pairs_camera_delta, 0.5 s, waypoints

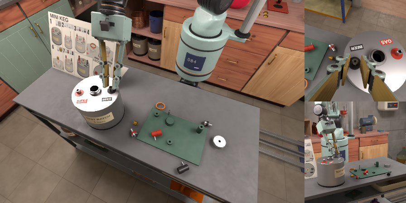R -170 -79 611, -14 91 38, -97 -20 13, 27. Camera 671, 1 -57 -82

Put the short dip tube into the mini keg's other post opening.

position x=+14 y=-15 z=-10 rotation rx=+0.4 ry=-1.1 rz=-1.0
